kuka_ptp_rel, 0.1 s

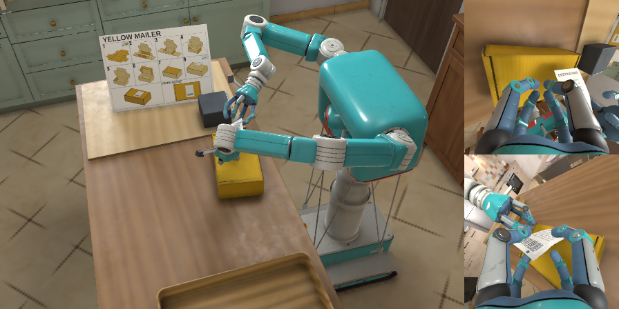R joints 92 57 -64 123 -130 49 56, 507 -22 192, 65 64 -41, -23 -34 -91, 46, tips 0 -30 123, 29 0 123, 0 30 123, -30 0 123. L joints 119 42 -110 61 -23 73 -17, 564 91 148, -10 -49 -86, 72 -63 28, 13, tips 0 13 123, 13 0 123, 0 -13 123, -13 0 123. Torso joints 325. Base. Camera 792 1161 1329, -15 -66 -73, -97 24 -2

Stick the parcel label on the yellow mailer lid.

R: PTP_REL {A1 -0.23, A2 -1.29, A3 -0.41, A4 -1.62, A5 1.02, A6 -0.46, A7 -0.54}
R: GRIP(46.3)
L: PTP_REL {A1 -0.01, A2 -0.03, A3 0.00, A4 -0.05, A5 0.00, A6 0.02, A7 -0.01}
L: GRIP(13.7)
